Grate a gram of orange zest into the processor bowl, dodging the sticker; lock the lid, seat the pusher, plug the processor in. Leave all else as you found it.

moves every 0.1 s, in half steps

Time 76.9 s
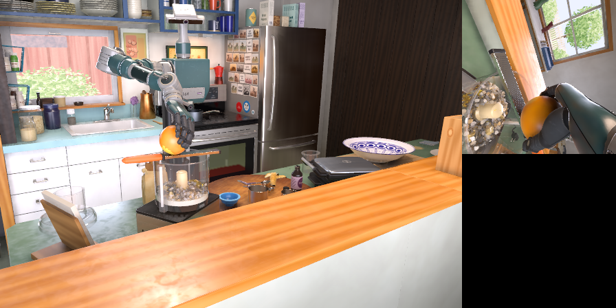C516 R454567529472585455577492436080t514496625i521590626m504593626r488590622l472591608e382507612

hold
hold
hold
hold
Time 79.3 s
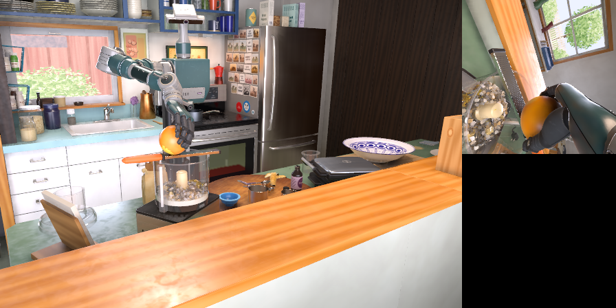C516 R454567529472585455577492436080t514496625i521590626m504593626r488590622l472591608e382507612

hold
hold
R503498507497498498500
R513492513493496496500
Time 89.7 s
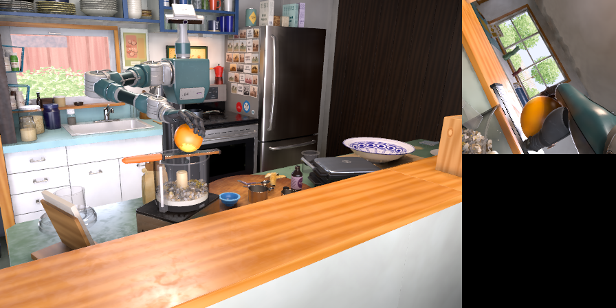C516 R468566536525569432575442468080t515497625i521590626m504593626r488590622l472591608e367530617

R549506535
R517508514
R483506496
R463502483
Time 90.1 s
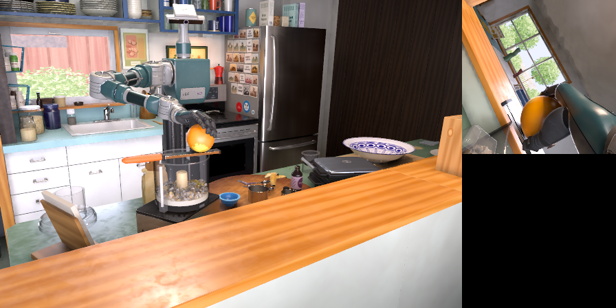C516 R473568539525569432575441468080t515497625i521590626m504593626r488591622l472591608e370531615

R452502475
R452500475
R454498475
R454498475500500500500
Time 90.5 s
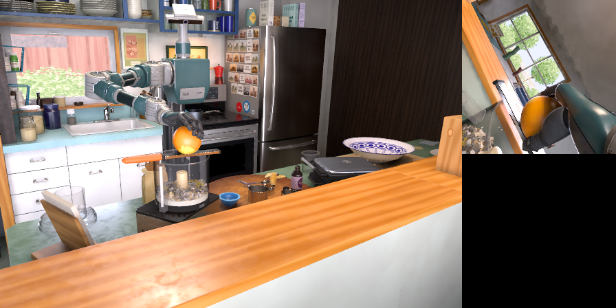C516 R464568534526569432575441468080t515497625i521590626m504593626r488591622l472591608e364531618

R452498475
R452498475
R471500486
R491502496
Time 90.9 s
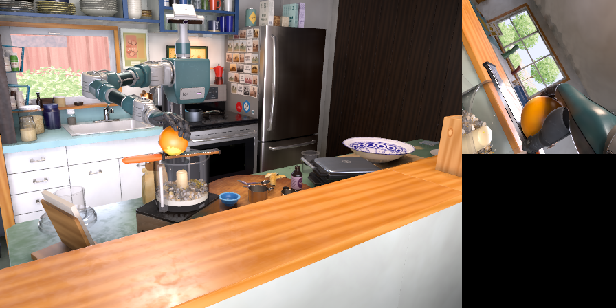C516 R454567528526569432574441468080t515497625i521590626m504593626r488591622l472591608e361531620

hold
hold
hold
hold
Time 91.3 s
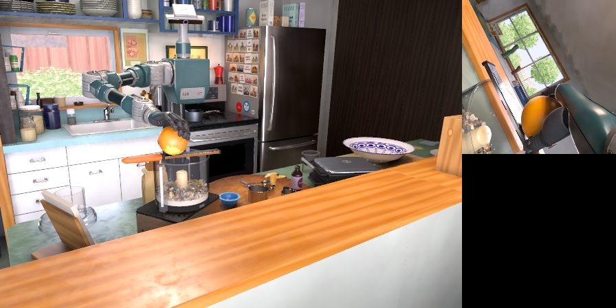C516 R454567528526569432574441468080t513497625i521590626m504593626r488591622l472591608e361531620

hold
hold
hold
hold
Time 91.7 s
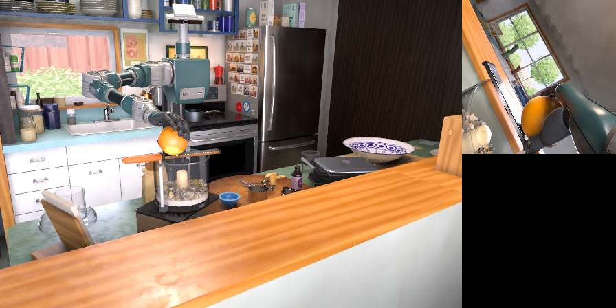C516 R454567528525569432575441468080t513497625i521590626m504593626r488591622l472591608e361531620

hold
hold
R511498509496506514500
R519492515491512528500t502519502r500495500
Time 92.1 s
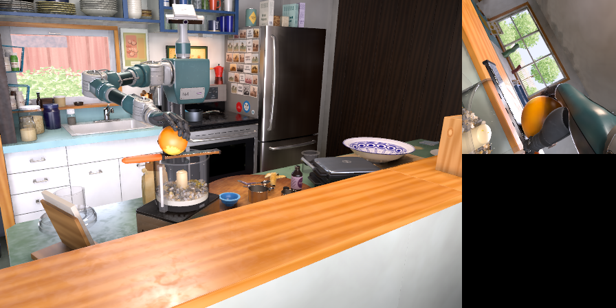C516 R454567528522569431576444468080t513497625i521590626m504593626r488591622l472591608e362529619

R528492519489516531500
R534492525488516533500e539460481
R534494528488516533500e548464479
R534496528486514532500
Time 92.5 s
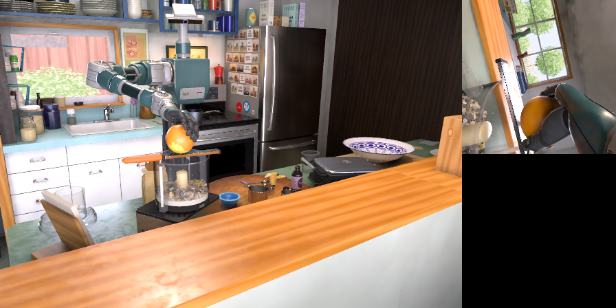C516 R460567532497565424584460462080t516497625i521590626m504593626r487590622l472591608e370520615

R536498526488514533500
R535498523488516533500
R535500523488516533500
R535500523489516531500t497520502m501492499
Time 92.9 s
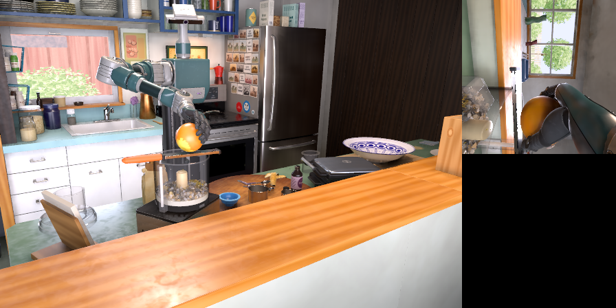C516 R466567536473554421586477455080t517497625i521590626m504593626r487590622l472591608e384516611

R533502522489516531500e579488485
R532504521487514530500e577494489
R525508517492508519500e552502494
R511512509e526504498
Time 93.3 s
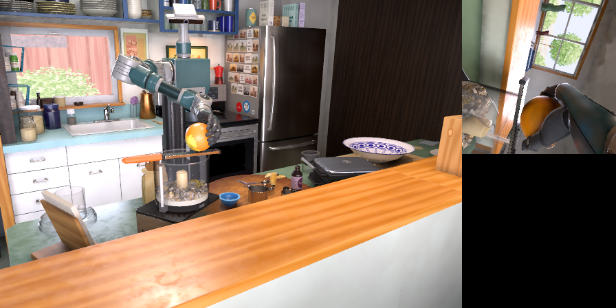C516 R472567539456542420585490448080t516497625i521590626m504593626r487590622l472591608e398515608

R484506494
R461502483
R449502476
R450502474
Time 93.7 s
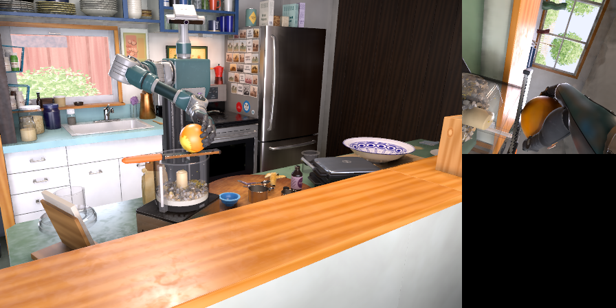C516 R466568536456541421585491448080t514497625i521590626m504593626r487590622l472591608e394515609

R453502473
R453502473e468502505
R450502474e467500507
R452502475e468498508
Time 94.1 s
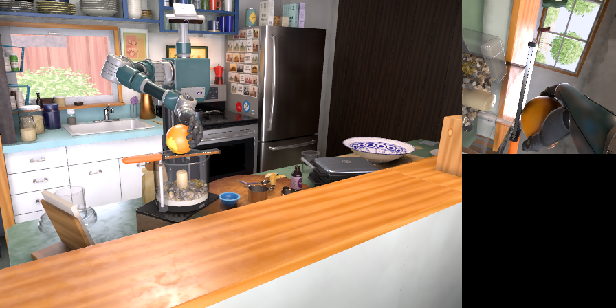C516 R457568531456541421585491448080t514497625i521590626m504593626r487591622l472591608e386515610

R473496489
R503490507t499520502m501492500r502495500
R543490529
R575490545
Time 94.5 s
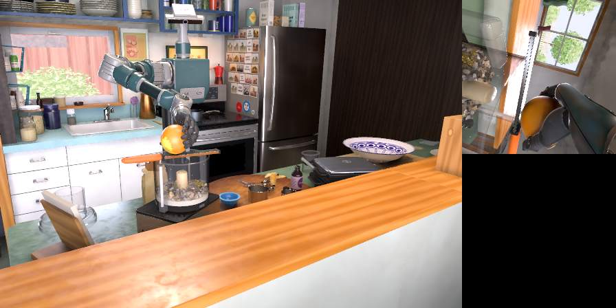C516 R455567530455542421585491447080t515497625i521590626m505593626r488591622l472591608e386514610

R589496554e565500488
R583500553e566500491
R551506536e547502495
R514510514
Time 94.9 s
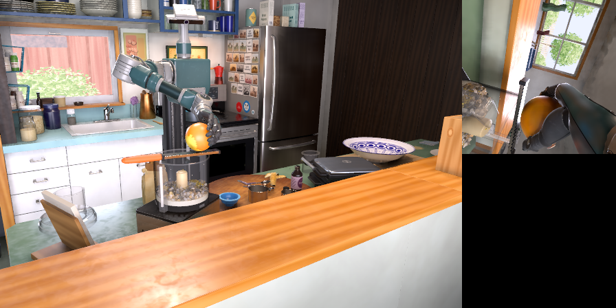C516 R473568540455541421585491448080t515497625i522590626m505593626r488591622l472591608e399514608

R481506492
R462502482
R452502475
R450502474
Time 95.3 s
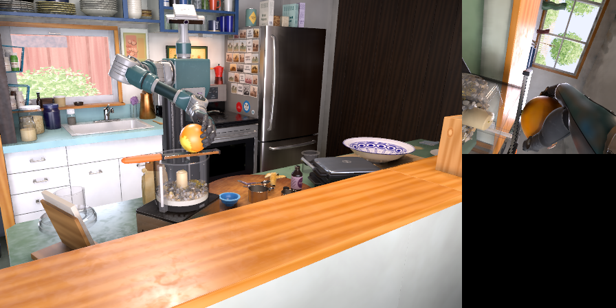C516 R468568537456541421585491448080t514497625i521590626m505593626r488591622l472591608e394515609

R450502474
R452502475e468502505
R450502474e469498506
R450502474e468498508
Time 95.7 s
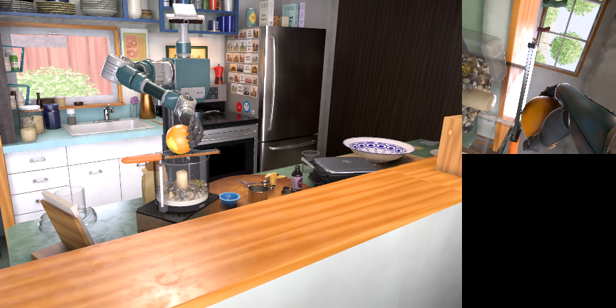C516 R456568530456541420585491448080t514497625i521590626m505593626r488591622l472591608e386515610

R467504485
R486504496
hold
hold
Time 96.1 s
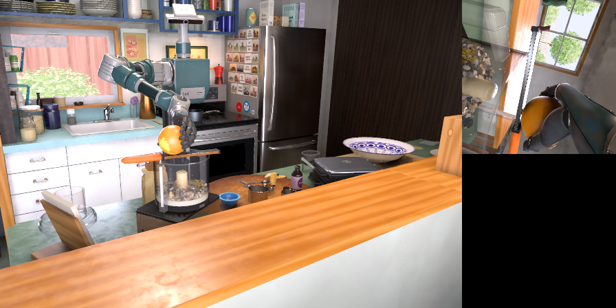C516 R452568528456541420585491448080t513497625i521590626m505593626r488591622l472591608e383515611

hold
Rt502519502i498486500m500492500
hold
hold
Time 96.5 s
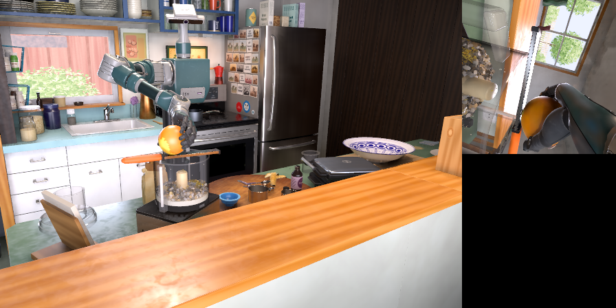C516 R452568528456541421585491448080t514497625i521590626m504593626r488591622l472591608e383515611

hold
hold
hold
hold
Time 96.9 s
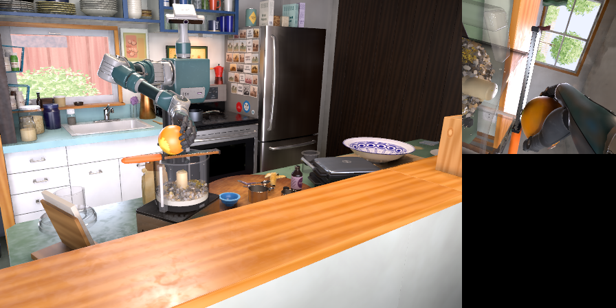C516 R452568528455541421585491448080t514497625i520590626m504593626r488591622l472591608e384515611

hold
hold
hold
hold
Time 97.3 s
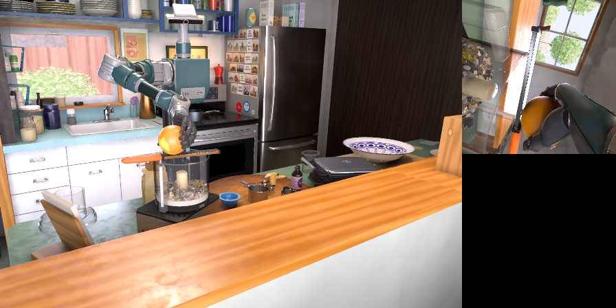C516 R452568528455541421585491448080t514497625i520590626m504593626r488591622l472591608e384515611

hold
hold
hold
hold
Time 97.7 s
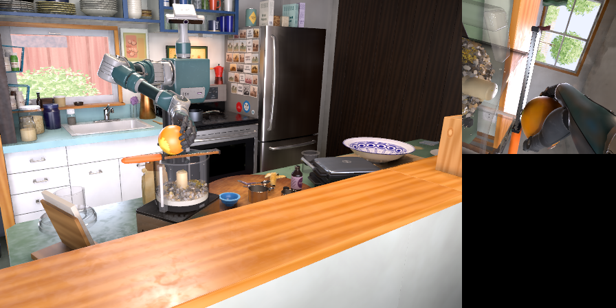C516 R452568528455541421585491448080t514497625i520590626m504593626r488591622l472591608e384515611

hold
hold
hold
hold
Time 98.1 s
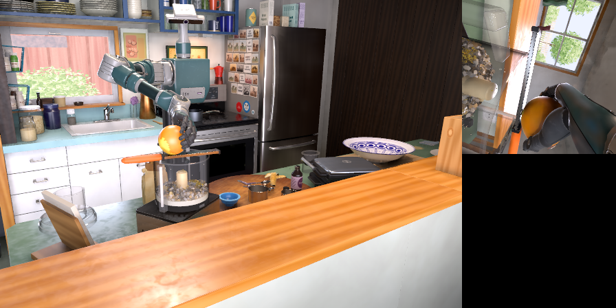C516 R452568528455541421585491448080t514497625i520590626m504593626r488591622l472591608e384515611

hold
hold
hold
hold
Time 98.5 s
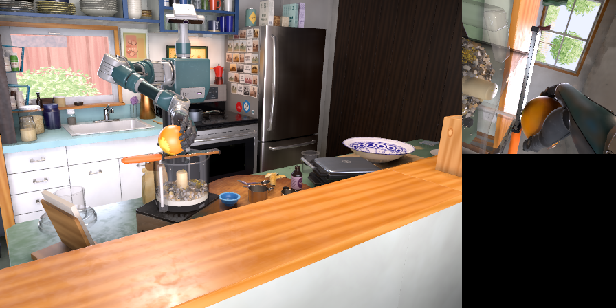C516 R452568528455541421585491448080t514497625i520590626m504593626r488591622l472591608e384515611

hold
hold
hold
hold
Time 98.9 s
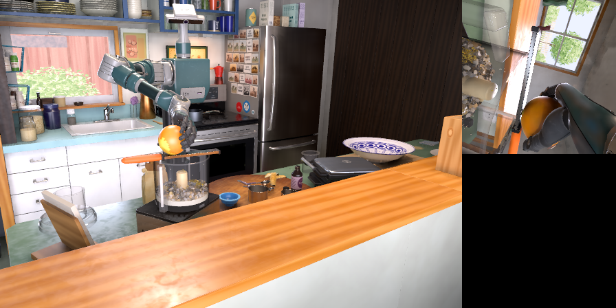C516 R452568528455541421585491448080t514497625i520590626m504593626r488591622l472591608e384515611

hold
hold
hold
hold
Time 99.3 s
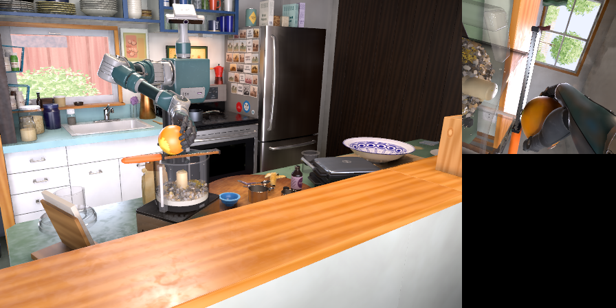C516 R452568528455541421585491448080t514497625i520590626m504593626r488591622l472591608e384515611

hold
hold
hold
hold
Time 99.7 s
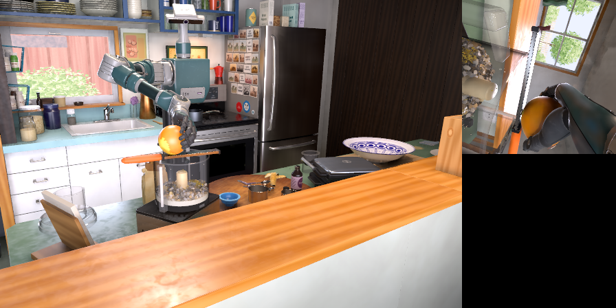C516 R452568528455541421585491448080t514497625i520590626m504593626r488591622l472591608e384515611

hold
hold
hold
Rt502520502i499486500m500492499
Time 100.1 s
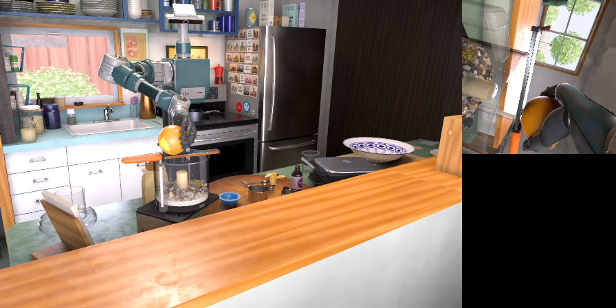C516 R452568528455541421585491448080t514497625i520590626m504593626r488591622l472591608e384515611

hold
hold
hold
hold
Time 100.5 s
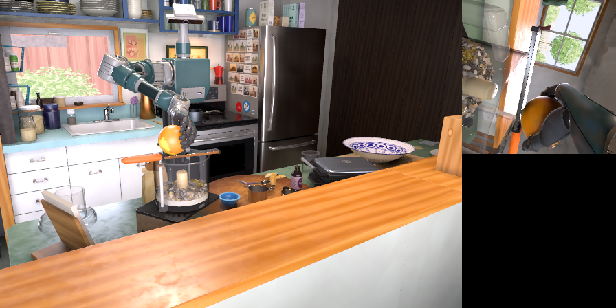C516 R452568528455541421585491448079t514497625i520590626m504593626r488591622l472591608e384515611

hold
hold
hold
hold
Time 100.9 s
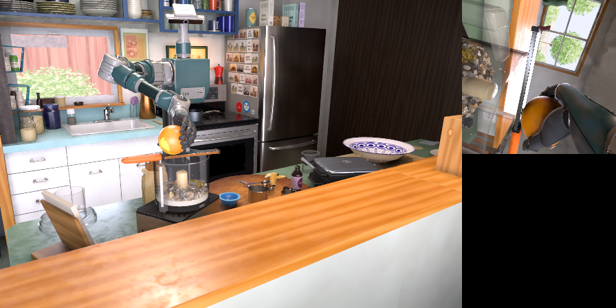C516 R452568528455541421585491448079t514497625i520590626m504593626r488591622l472591608e384515611

hold
hold
hold
hold
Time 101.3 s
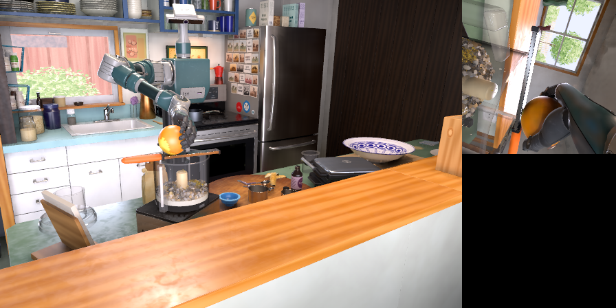C516 R452568528455541421585491448079t514497625i520590626m504593626r488591622l472591608e384515611

hold
hold
hold
hold
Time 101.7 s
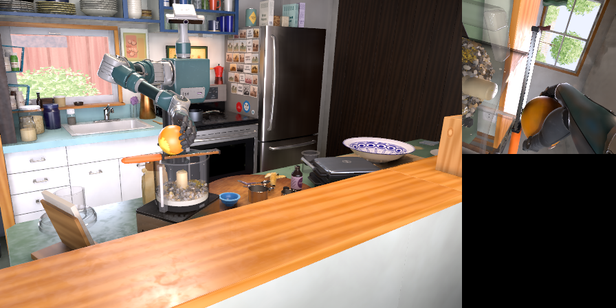C516 R452568528455541421585491448079t514497625i520590626m504593626r488591622l472591608e384515611

hold
hold
hold
hold
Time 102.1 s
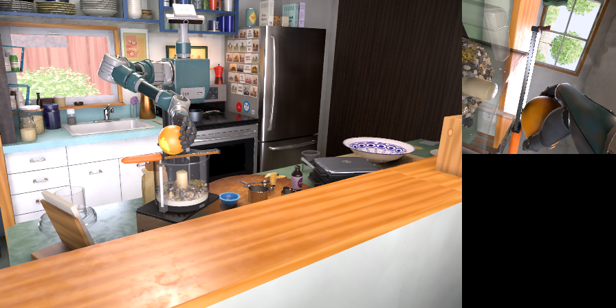C516 R452568528455541421585491448079t514497625i520590626m504593626r488591622l472591608e384515611

hold
hold
hold
hold
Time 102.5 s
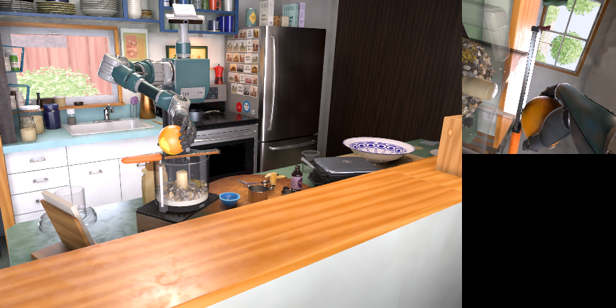C516 R452568528455541421585491448079t514497625i520590626m504593626r488591622l472591608e384515611

hold
hold
hold
hold
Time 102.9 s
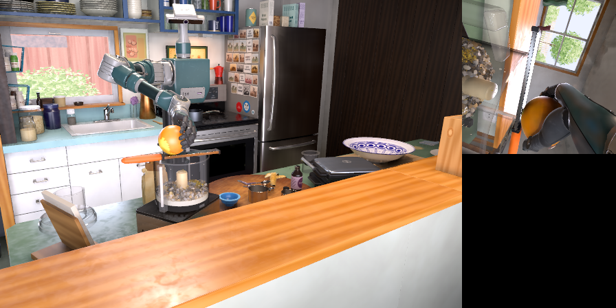C516 R452568528455541421585491448079t514497625i520590626m504593626r488591622l472591608e384515611

hold
hold
hold
hold
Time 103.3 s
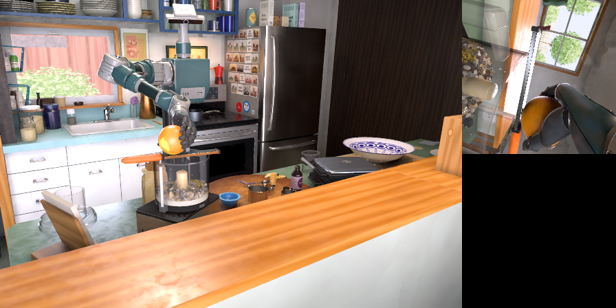C516 R452568528455541421585491448079t514497625i520590626m504593626r488591622l472591608e384515611

Rt500520502m501492500
hold
hold
R507494504511510502500
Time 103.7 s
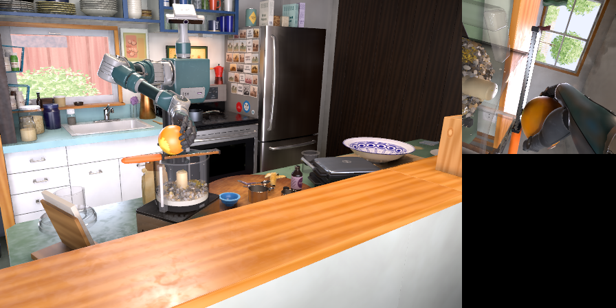C516 R452568528455541421585491448080t514497625i520590626m504593626r488591622l472591608e384515611

R515488510521520502500
R526486515524524504500
R531486518524524504500
R532486521522522503500
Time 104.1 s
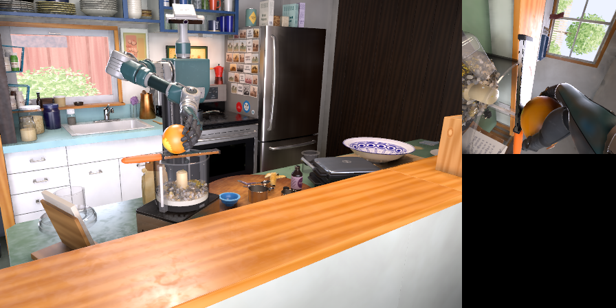C516 R456567530443553437575503434080t516497625i521590626m504593626r488590622l472591608e394511609

R532492521522522503500
R531494518523524501500
R529496517525524502500
R529494517524524504500
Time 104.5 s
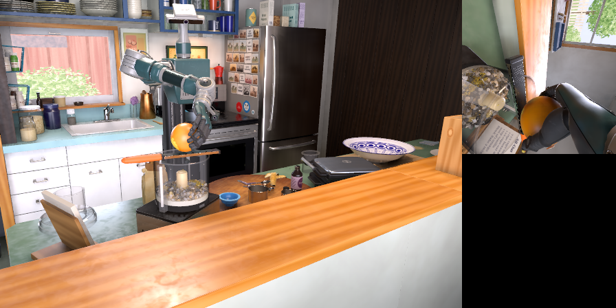C516 R462567534432561459562517424080t516497625i521590626m504593626r488590622l472591608e407510609

R531494518522524503500
R531494518522522503500
R529496517522522503500
R529498517522524503500
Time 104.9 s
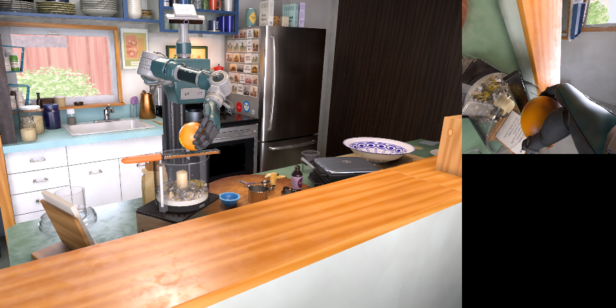C516 R468567538426565483547533418080t516497625i521590626m504593626r488590622l472591608e423512610

R528500519522522503500t497520502i499486500
R521506516513512502500
R508508510
R481504497
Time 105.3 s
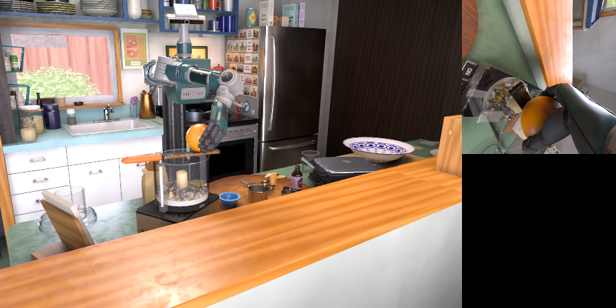C516 R473569541424565498539543418080t515497625i521590626m504593626r488591622l472591608e435516613

R461498483
R451498477e478500493
R453498476e480502494
R455498477e480506494
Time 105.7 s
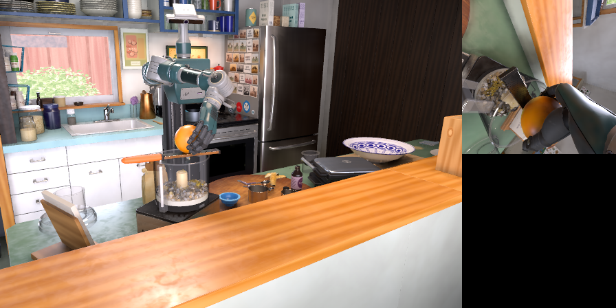C516 R463569536424565498539542418080t515497625i521590626m504593626r488591622l472591608e428515611

R454496479e480502494
R452496478
R456494480
R477490492
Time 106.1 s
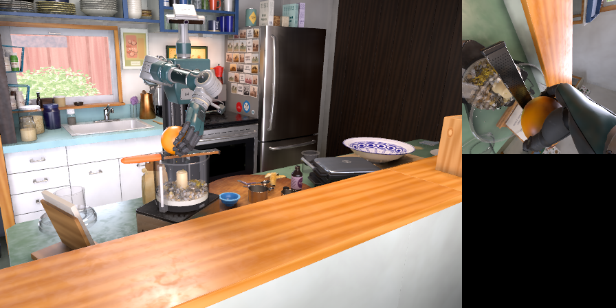C516 R454568531424565498539542418080t514496625i521589626m504593626r488591622l472591608e423515610

R506484509
R547486531
R576490548
R586496555
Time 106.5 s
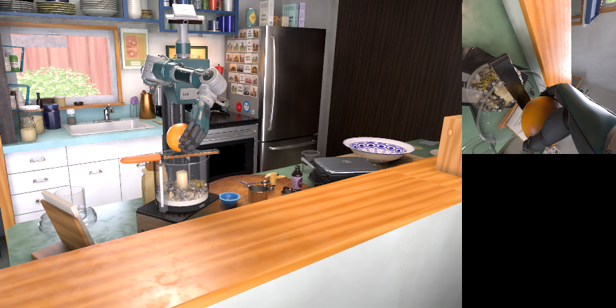C516 R461566535424565498539542418080t514497625i521589626m504593626r488591622l472591608e427515611

R578502552
R549508535
R514510514
R482506495e500506500
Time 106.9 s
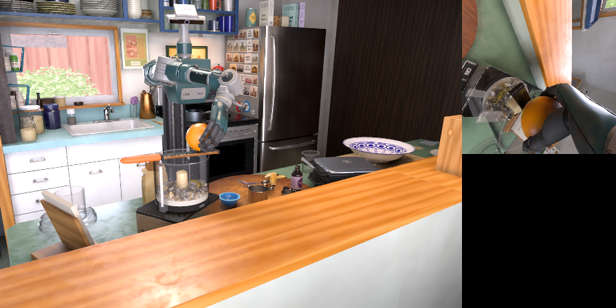C516 R473568541424565498539542418080t514497625i521589626m504593626r488591622l472591608e434516613

R461500483e486496496
R452498478
R454498479
R454498479
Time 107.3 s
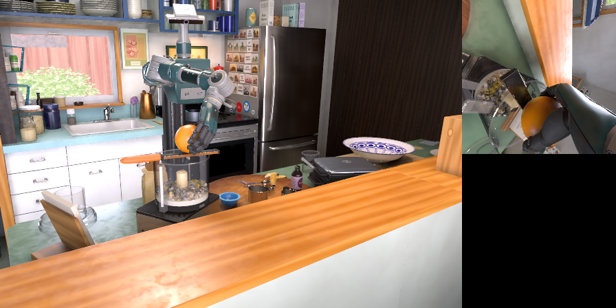C516 R463568536424565498539542418080t514496625i521589626m504593626r488591622l472591608e429515612

R452498478t500520502
R449498476
R452498478
R470498487
